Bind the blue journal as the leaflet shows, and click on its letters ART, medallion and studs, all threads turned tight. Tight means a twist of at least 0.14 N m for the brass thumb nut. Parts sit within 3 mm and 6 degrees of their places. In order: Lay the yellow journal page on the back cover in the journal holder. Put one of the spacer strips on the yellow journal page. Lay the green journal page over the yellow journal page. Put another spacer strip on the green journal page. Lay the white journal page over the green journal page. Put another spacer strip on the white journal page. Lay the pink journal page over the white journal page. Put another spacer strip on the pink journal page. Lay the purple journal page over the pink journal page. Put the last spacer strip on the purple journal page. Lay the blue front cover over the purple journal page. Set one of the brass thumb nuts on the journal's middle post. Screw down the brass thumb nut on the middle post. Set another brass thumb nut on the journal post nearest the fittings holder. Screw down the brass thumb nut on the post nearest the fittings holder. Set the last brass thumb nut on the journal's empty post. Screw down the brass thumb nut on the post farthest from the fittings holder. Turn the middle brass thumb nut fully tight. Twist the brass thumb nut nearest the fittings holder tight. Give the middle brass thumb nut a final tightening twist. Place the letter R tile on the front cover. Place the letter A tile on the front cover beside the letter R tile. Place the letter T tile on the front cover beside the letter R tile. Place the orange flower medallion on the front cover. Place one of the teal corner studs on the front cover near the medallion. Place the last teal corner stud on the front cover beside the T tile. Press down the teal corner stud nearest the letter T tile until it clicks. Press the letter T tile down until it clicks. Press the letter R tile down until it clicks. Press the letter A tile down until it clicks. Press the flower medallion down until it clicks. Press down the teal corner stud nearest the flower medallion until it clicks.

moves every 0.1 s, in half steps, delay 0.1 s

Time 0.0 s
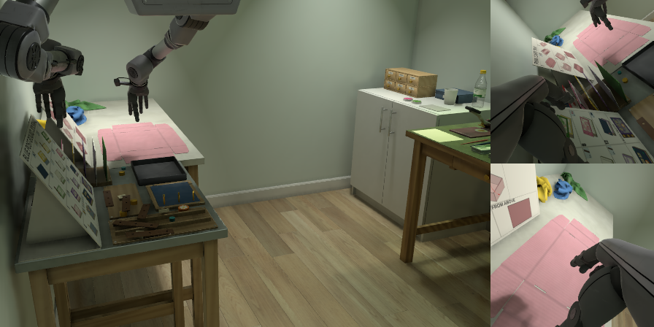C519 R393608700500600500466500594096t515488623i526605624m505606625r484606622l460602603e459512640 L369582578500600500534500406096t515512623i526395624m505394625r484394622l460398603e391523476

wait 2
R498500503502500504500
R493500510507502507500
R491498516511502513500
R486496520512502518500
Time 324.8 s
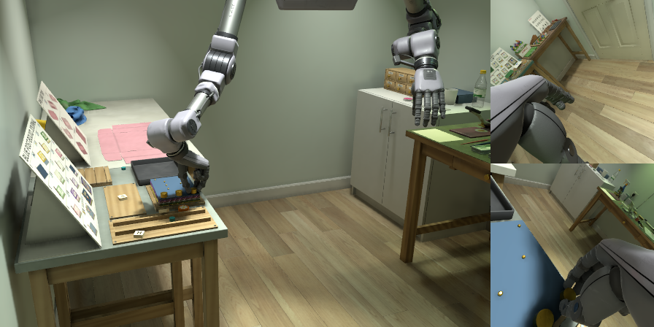C519 R461637585499600500583500555014t515533624i522562625m505562625r489540560l473537554e477553630 L626582586500600500517500599096t515512623i526395624m505394625r484394622l460398603e658523686

R502500501498618499500t502512497m500494498r500501497l500501498
R502500501498616499500l500501498
R502500501498616499500t502512496
R503502500498614499500m500495498r500501499l500501499
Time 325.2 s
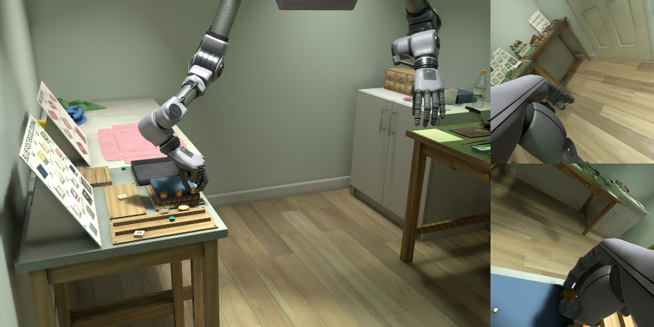C519 R461637585499600501596501471013t515533624i522561625m505561625r488541557l473539552e468553653 L626582586500600500517500599096t515512623i526395624m505394625r484394622l460398603e658523686

R503502500498616499500
R503502500497616500500
R501500498497616500500
R501500498497606500500
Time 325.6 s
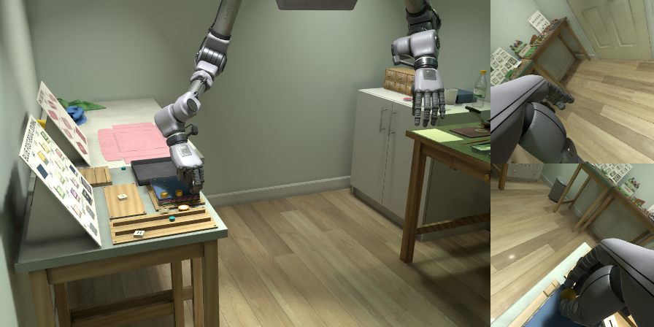C519 R461637585501600501531501405013t515533624i522561625m505561624r488542556l472539551e475553673 L626582586500600500517500599096t515512623i526395624m505394625r484394622l460398603e658523686

R501500498498596503500
R501500498498590503500
R501500498498588503500
R500500497500588503500
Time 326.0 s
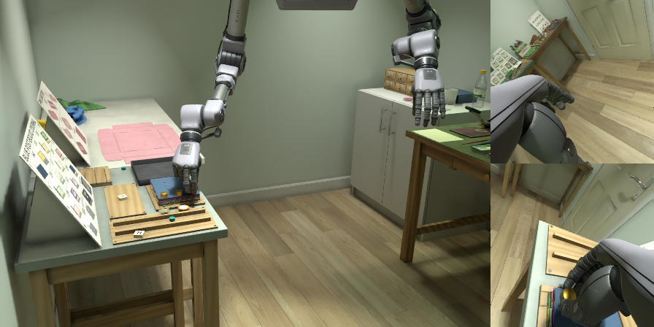C519 R461637585502600500465501406013t515533624i522561625m505561625r488542556l472539551e492555678 L626582586500600500517500599096t515512623i526395624m505394625r484394622l460398603e657523686

R501500496500588503500
R501500496500592503500
R500500497500598503500
R500500497502604504500
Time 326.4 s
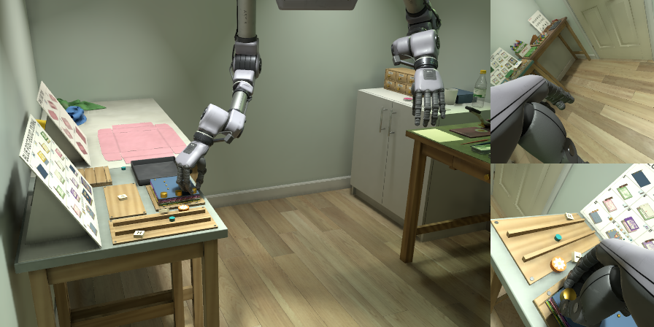C519 R461637585502600500418501443013t515533624i522561625m505561624r488542556l472539551e504557671 L626582586500600500517500599096t515512623i526395624m505394625r484394622l460398603e657523686

R500500497502614504500
R500500497502616501500
R498500499502616501500
R498500499503616502500
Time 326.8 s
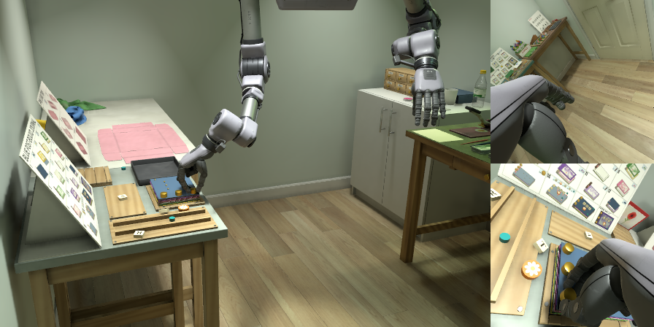C519 R461637585501600498403501525013t515533624i522561625m505561624r488542556l472539551e508559652 L626582586500600500517500599096t515512623i526395624m505394625r484394622l460398603e657523686

R498500499504616501500
R497500500503614500500
R497500500503612500500
R499500502504594498500
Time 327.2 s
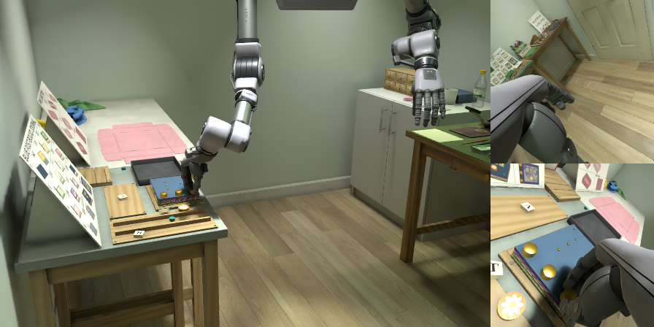C519 R461637585500600499455501589013t515533624i522561625m505561624r488542556l472539551e501557631 L626582586500600500517500599096t515512623i526395624m505394625r484394622l460398603e658523686

R499498502504572498500
R500498500503538500500
R500500500501514498500
Rt501510497m500497499r500501499l500501499
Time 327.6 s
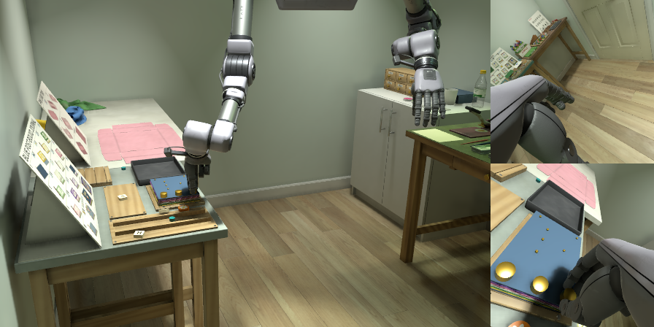C519 R461637585500600500487500599013t515533624i522561625m505561624r488542556l472539551e495555625 L626582586500600500517500599096t515512623i526395624m505394625r484394622l460398603e658523686

Rt501508498i500495498m500498499
Rt501506499i500497499m500498500
Rt500502500i500499500m500499500r500499501l500499501
R500498500500492500500t500500499i500501500m500500499
R502498501500468500500t500499500m500501500
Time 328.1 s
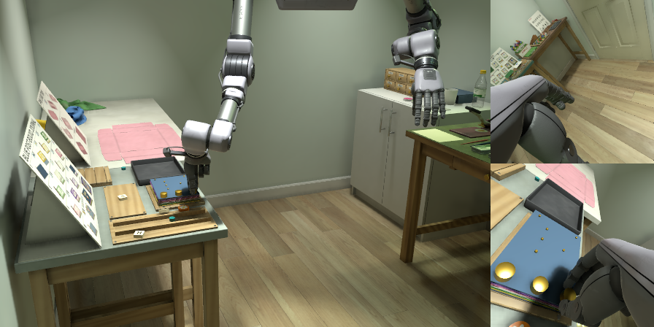C519 R461637585501600500487500599015t515532624i522562625m505562625r488543556l472540551e495555626 L626582586500600500517500599096t515512623i526395624m505394625r484394622l460398603e658523686

R502496501500440500500i500501500m500501500
R503496500500412500500t500499500i500501500m500501500
R501496498499392502500t500498500i500502500m500502500
R503496500499386502500
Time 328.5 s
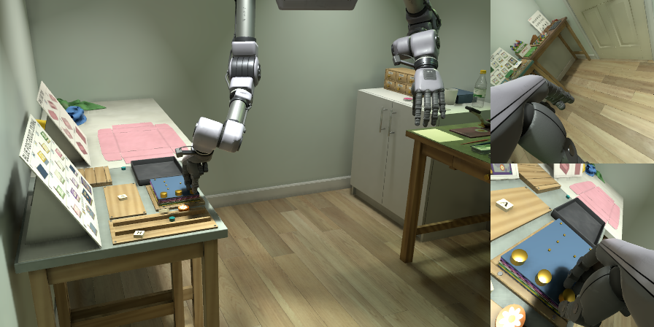C519 R461636584501600500440501580018t515530624i522563625m505563625r488542556l472539552e504558637 L626582586500600500517500599096t515512623i526395624m505394625r484394622l460398603e658523686

R502498501499382502500t500499500i500502500r500500501l500500501
R502498501499382502500t500499500i500502500m500501500r500499505l500499504
R502500501497384500500m500501500r500498506l500499505
R502500501497384500500t500499500m500501500r500498506l500499505
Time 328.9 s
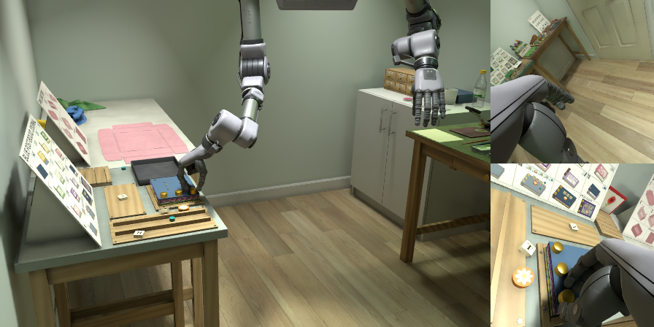C519 R461635584501600501400501506022t515529624i522566625m505565625r488541559l473538554e509559658 L626582586500600500517500599096t515512623i526395624m505394625r484394622l460398603e658523686

R500500503497384500500r500499505l500499504
R500498503497392500500m500501500
R499498502498398499500
R500498500498406499500
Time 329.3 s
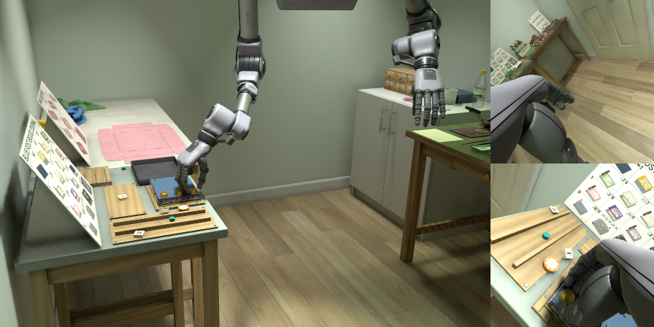C519 R461636585500600501428501431023t515528624i522566625m505566625r489540565l473537559e502557674 L626582586500600500517500599096t515512623i526395624m505394625r484394622l460398603e658523686

R500498500498410499500
R500500500498414499500
R498500499498410499500
R497498500500410497500
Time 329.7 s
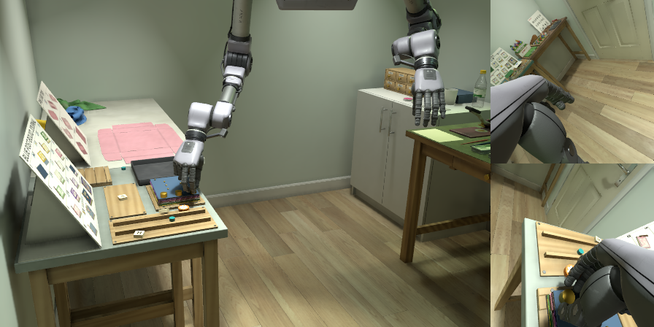C519 R461636585499600501487501401023t515528624i522566625m505566625r489540566l473537559e487554678 L626582586500600500517500599096t515512623i526395624m505394625r484394622l460398603e658523686

R500498500500404497500
R500498500500392497500
R498498499500384497500
R497496498501384496500
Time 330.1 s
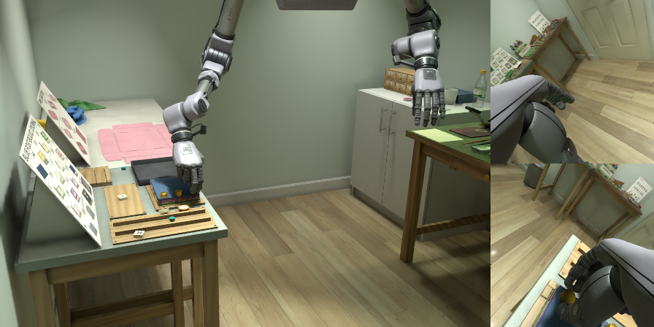C519 R461636586498600500559501419023t515528624i522566625m505566625r489540566l473537559e470552669 L626582586500600500517500599096t515512623i526395624m505394625r484394622l460398603e658523686

R500496497501386496500
R500498497501384498500
R501500498501384498500
R501500498504384498500
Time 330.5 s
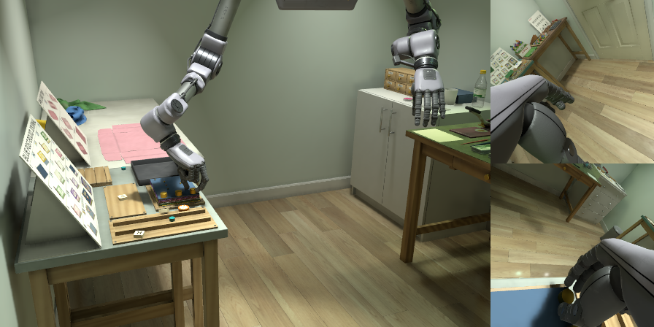C519 R461636585499600499600501503023t515528624i522566625m505566625r489540566l473537559e470553646 L626582586500600500517500599096t515512623i526395624m505394625r484394622l460398603e657523686

R500500497503384500500
R501500498503382500500
R501502498503394500500
R501502498502414501500t500504499i500497499m500498499
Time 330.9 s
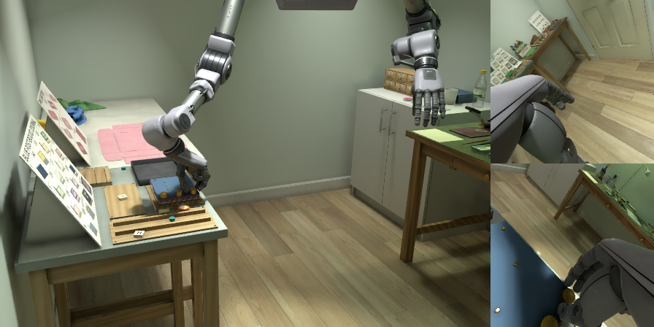C519 R461636585501600499565500576023t515528624i522566625m505566625r489540566l473537559e481553626 L626581586500600500517500599096t515512623i526395624m505394625r484394622l460398603e657523686

R500502500502440501500t500500501i500499500m500499500
R503500500503472502500t500503500i500496500m500496500
Rt500498501m500497501
R500500500t500498500i500496500m500496500
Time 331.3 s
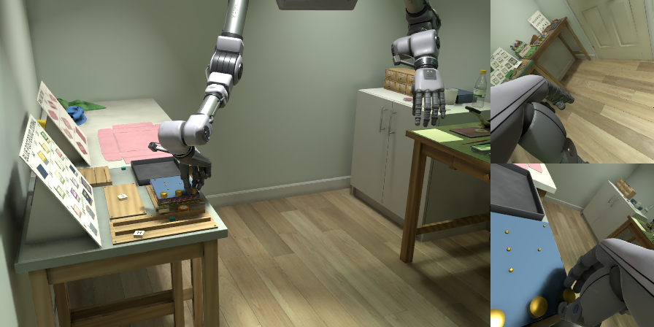C519 R461637585500600500542500591019t515530624i522563625m505564625r489540566l473537559e486553623 L626582586500600500517500599096t515512623i526395624m505394625r484394622l460398603e658523686

Rt500502500i500499500m500501500
Rt501508498i500498499m500499499r500500499l500501499
Rt501512497i500496498m500497498r500500497l500500497
Rt500506498i500498499m500499499
R502500501500516500500t500504499r500500497l500500498
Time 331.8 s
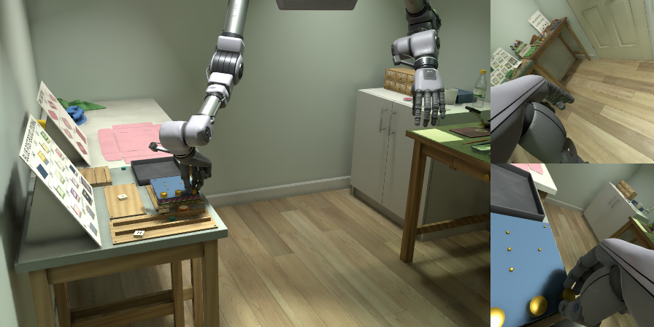C519 R461637585500600500542500591015t515532624i522562625m505562624r489540563l473537557e486553623 L626582586500600500517500599096t515512623i526395624m505394625r484394622l460398603e658523686

R502502501500544500500t501506499i500497500m500499500r500500497l500500498
R499502502498572499500t501507498i500496499m500498499l500500498
R500500503498598499500r500500497l500500498
R500500503500612500500t502508498i500495498m500497499l500501498
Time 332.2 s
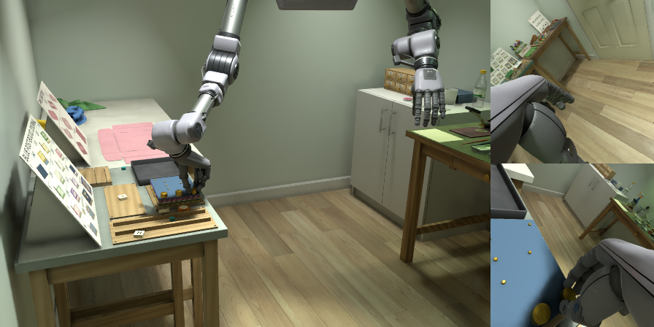C519 R461637585499600500574501567015t515533624i522562625m505562624r489540560l473537555e478553629 L626581586500600500517500599096t515512623i526395624m505394625r484394622l460398603e658523686

R502500501500616497500t502510497i500495498m500496499r500501497l500501498
R502500501500614497500t502511497i500494498l500501498
R502500501498618499500m500495499
R503500500498620499500r500501499l500501499
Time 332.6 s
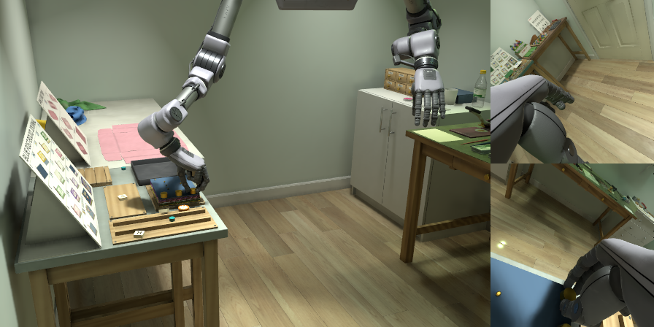C519 R461637585499600501597501477014t515533624i522562625m505561624r488541557l473539552e469553651 L626582586500600500517500599096t515512623i526395624m505394625r484394622l460398603e658523686

R503500500498616499500t502511497
R503500500497618500500m500496498r500502499l500501499
R503500500497614500500
R503500500497608500500
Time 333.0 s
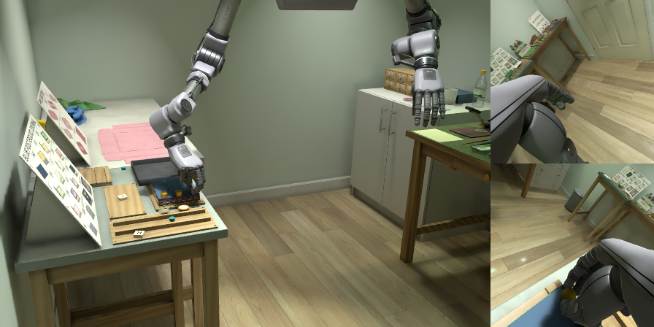C519 R461637585500600502555501416013t515533624i522561625m505561624r488543556l472540551e474552672 L626582586500600500517500599096t515512623i526395624m505394625r484394622l460398603e658523686

R501500498496600502500
R501500498498592503500
R502498497498588503500
R502500497499586502500
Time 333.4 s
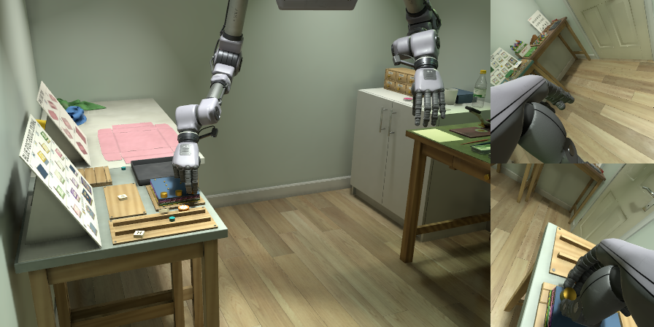C519 R461637585501600501485501401013t515533624i522562625m505561624r488543556l472540551e491555677 L626582586500600500517500599096t515512623i526395624m505394625r484394622l460398603e657523686

R502500497500582503500
R502498497500576503500
R502498497499568504500
R500500497498542503500
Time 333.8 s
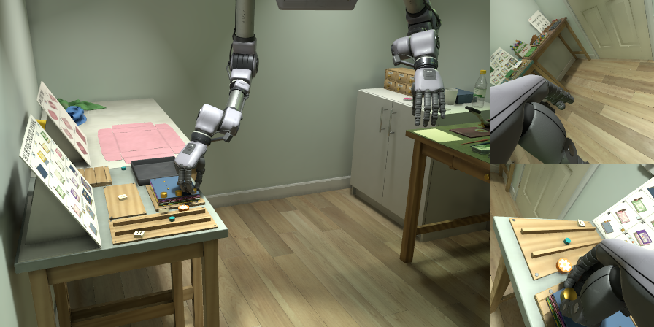C519 R461637585501600500432501426013t514533624i522562625m505562624r488543556l472540551e502557673 L626582586500600500517500599096t515512623i526395624m505394625r484394622l460398603e657523686

R500500497499516502500
R498498499t503509498i500495499
Rt503507498i500496499m500497499
hold
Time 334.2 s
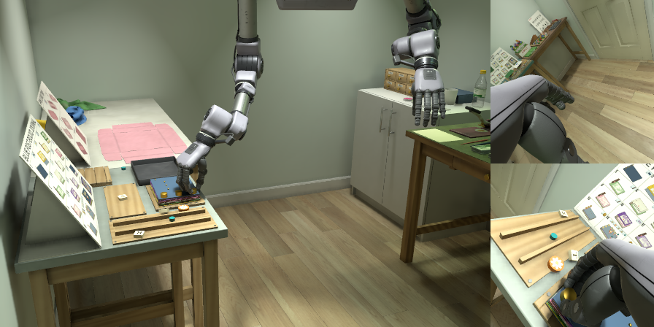C519 R461637585500600500423500436014t515533624i522561625m505561624r488543556l472540551e503557672 L626582586500600500517500599096t515512623i526395624m505394625r484394622l460398603e658523686

R500500500500504500500
R500500500500524500500
R500500497500546500500
R500500497502558501500
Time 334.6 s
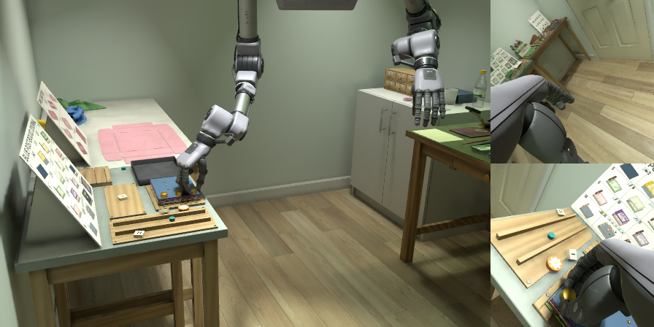C519 R461637585500600500416500446014t516532624i522562625m505561624r488543556l472540551e505558669 L626582586500600500517500599096t515512623i526395624m505394625r484394622l460398603e658523686

R500498497502560501500t501508498
R498498499500562500500t501510497i500495499m500496499
R498500499500560500500t502512496i499494498m500495498
R498500499502560501500
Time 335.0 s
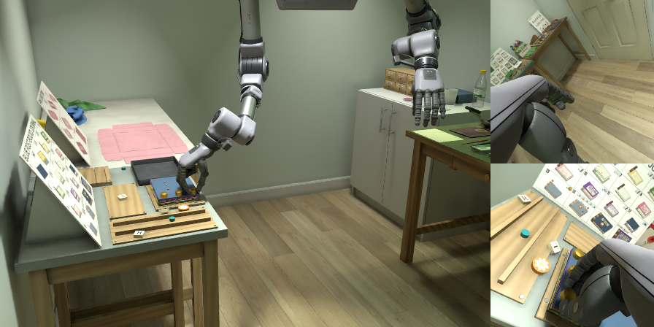C519 R461637585500600499400500494013t515533624i522561625m505561624r488543556l472540551e509559659 L626582586500600500517500599096t515512623i526395624m505394625r484394622l460398603e658523686

R500500500503558500500t503512497i499493498m500494498
R500498500501560498500
R500498500500560500500
R500500500502560501500
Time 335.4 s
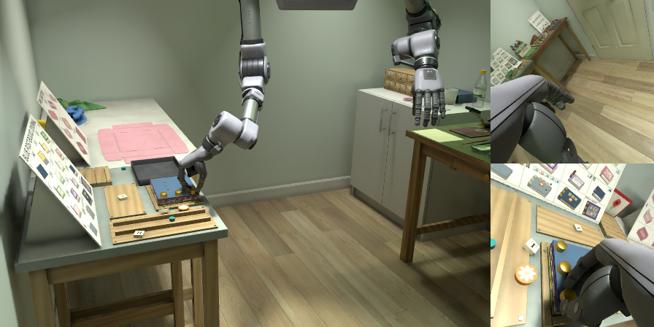C519 R461637585500600499408501538013t514533624i522561625m505561625r488543556l472540551e508559648 L626582586500600500517500599096t515512623i526395624m505394625r484394622l460398603e658523686

R500500500503560500500
R499500502501560498500
R499500502500556500500
R499500502502540501500
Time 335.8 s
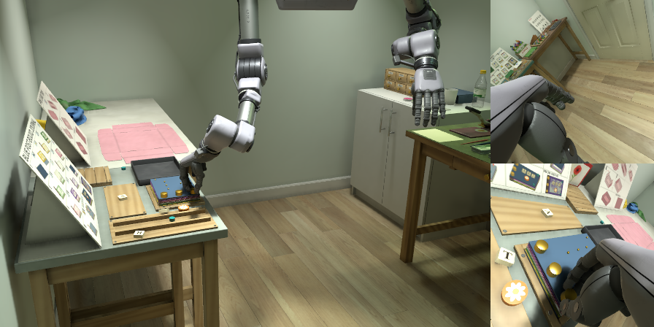C519 R461637584500600499433501574013t514532624i522560625m505562625r488543556l472540551e504558637 L626582586500600500517500599096t515512623i526395624m505394625r484394622l460398603e658523686

R502500501500486500500t504513496i500496499m500493497
hold
hold
hold
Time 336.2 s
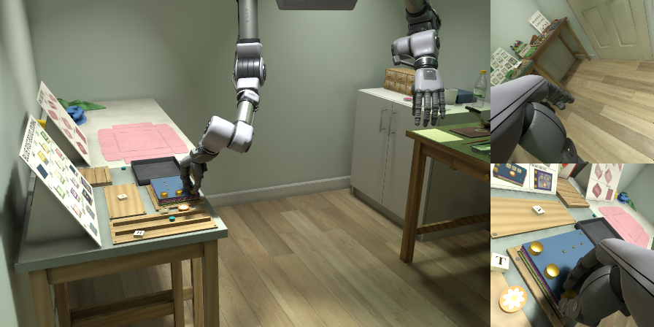C519 R461637584500600499429501570013t517533624i522560625m505562625r488543556l472540551e505558638 L626582586500600500517500599096t515512623i526395624m505394625r484394622l460398603e658523686

hold
Rt500507498i500497499m500495498
Rt500502500i500499500m500499500
Rt500499500i500501500m500501500
hold
Rt500499500i500501500m500501500
Ri500501500m500501500
R500498500502492501500t500499500i500502500m500502500
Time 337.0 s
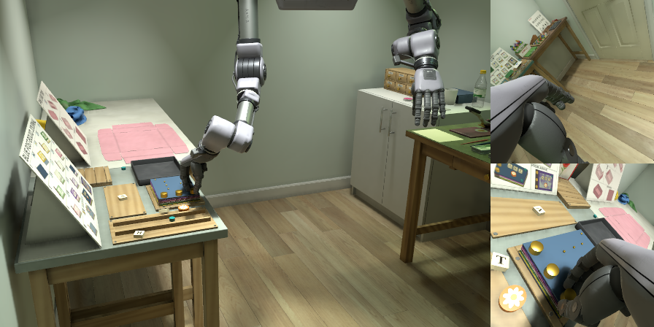C519 R461637585500600499428500569018t517531624i522563625m505564625r488543556l472540551e505558638 L626582586500600500517500599096t515512623i526395624m505394625r484394622l460398603e658523686

R502492501505470503500t500498500i500503500m500502500
R506488502507446507500i500502500
R506492502505424511500t499498500i500502500r500499503l500499502
R505496503503410510500r500499505l501498505
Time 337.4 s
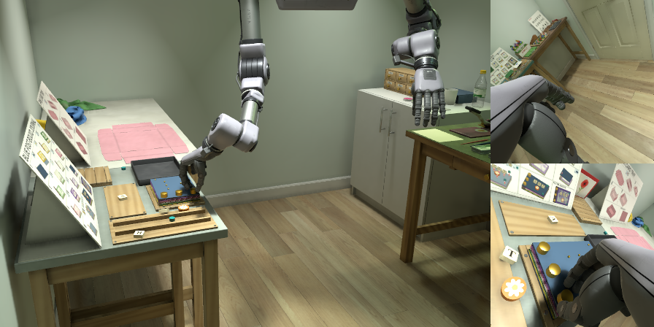C519 R461635585495600502408494539021t517529624i522565625m505566625r488543556l472540551e509559646 L626582586500600500517500599096t515512623i526395624m505394625r484394622l460398603e658523686

R501498506501404506500t498499500r500499505l501498505
R500500503499408502500t499499500m500501500r500499505l500499505
R499504502497420500500t499499500r500499505l500500504
R499508502497442500500r500499504
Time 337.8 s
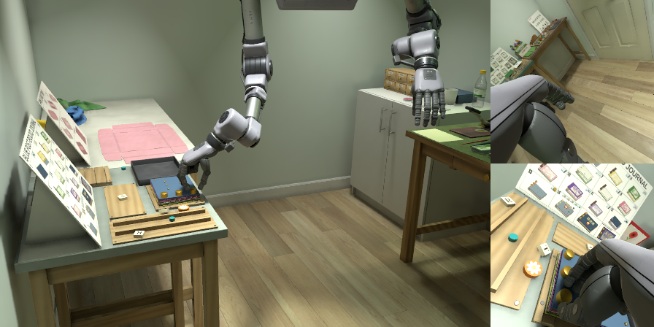C519 R462635586492600499404492474023t515528624i522566625m505566625r489541563l473538558e510558665 L626582586500600500517500599096t515512623i526395624m505394625r484394622l460398603e658523686

R500506500497470500500
Rr500499501
hold
hold
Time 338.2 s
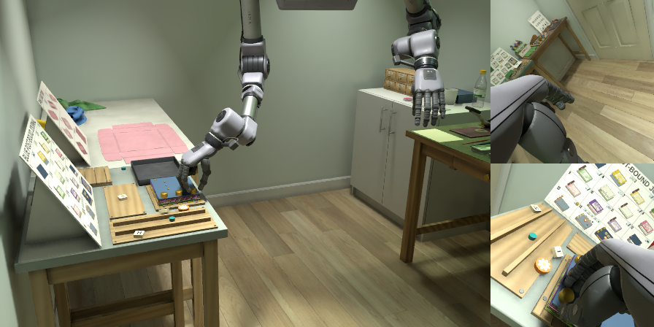C519 R462636585492600497408491462024t515528624i522566625m505567625r489540566l473538559e509557668 L626582586500600500517500599096t515512623i526395624m505394625r484394622l460398603e658523686

R500500497
R501500496t500502500i500499500m500498500
R501500496t500505500i500495500m500495500
R501500498501498498500m500495500
R500500500t500504500i500495500m500495500
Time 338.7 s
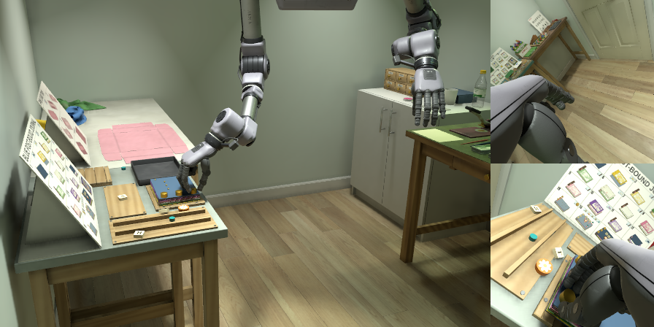C519 R462636585493600497408492461016t515531624i522562625m505563626r489540566l473538559e509558668 L626582586500600500517500599096t515512623i526395624m505394625r484394622l460398603e658523686

R500500500500500500500t500504500i500500499m500500499
Rt501511496i500495498m500494497
Rt503532486i499484494m500484492r500501498l500500498
Rt507546471i498475489m500475486r500500497
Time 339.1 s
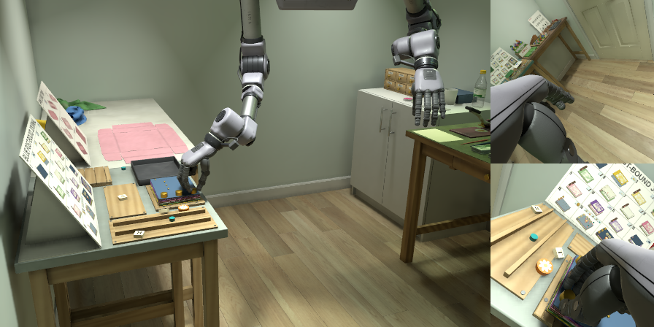C519 R462636585493600497408492461010t516535624i522559624m505561625r489540565l473538559e509558668 L626582586500600500517500599096t515512623i526395624m505394625r484394622l460398603e658523686

Rt507547468i498475488m500474485r500500497l500500497
Rt507542471m500475486r500500497
Rt507542469m500475485r500500497l500500498
Rt508543469i498478488r500500497l500500498
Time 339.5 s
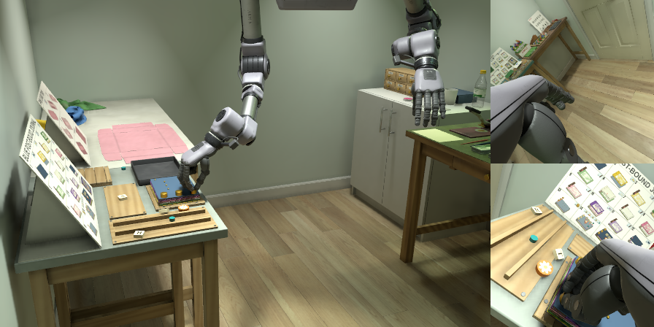C519 R462636584492600496408492462003t516540622i521555623m505560624r489540561l473538556e509558668 L626582586500600500517500599096t515512623i526395624m505394625r484394622l460398603e658523686

Rr500501497l500500498
hold
Rr500501497l500501498
R500508503
R500512503
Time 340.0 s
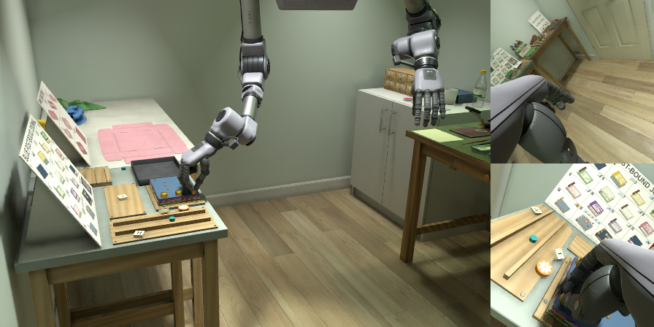C519 R462636584492600496408491462003t515540622i521555623m505560624r488542557l473539552e509558668 L626582586500600500517500599096t515512623i526395624m505394625r484394622l460398603e658523686

R500516503r500501499l500501499
R499518504501502498500
R499518504501510498500
R499518504501520498500
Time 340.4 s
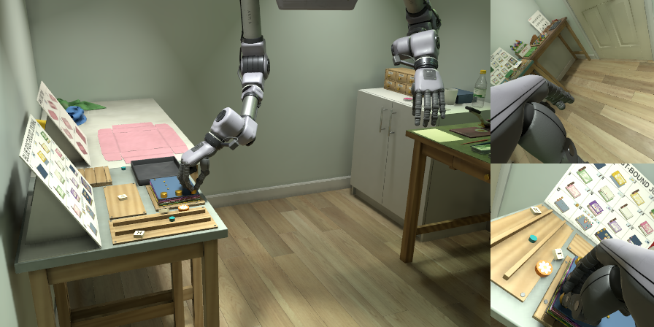C519 R462636584492600497407492465003t515540622i521555623m505560624r488542556l472540552e509558667 L626582586500600500517500599096t515512623i526395624m505394625r484394622l460398603e657523686

R499518504503524500500
R501518506503526500500
R500518507501526498500
R501518508501526498500
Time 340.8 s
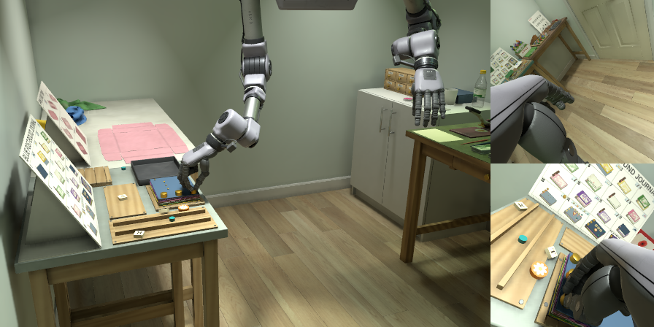C519 R462636584492600498402491483002t512540622i521553623m505560624r488542556l472540552e510558662 L626582586500600500517500599096t515512623i526395624m505394625r484394622l460398603e657523686

R501518508501526498500
R501518508501526498500
R502518511501526498500
R502518511501528498500
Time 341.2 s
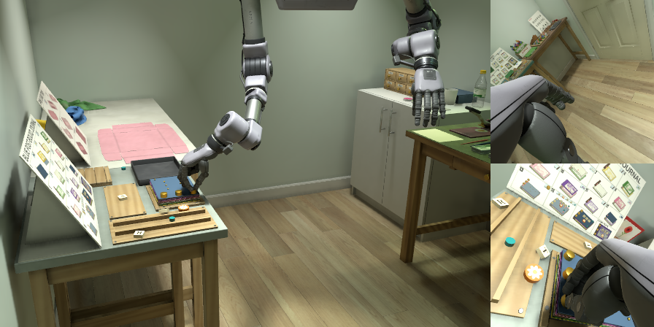C519 R461636583491600500400491503001t511541621i521552623m505561624r488542556l472540552e511559656 L625582586500600500517500599096t515512623i526395624m505394625r484394622l460398603e657523686

R502518511501528498500
R504518512502528497500
R504518512502526497500
R504518512502526497500
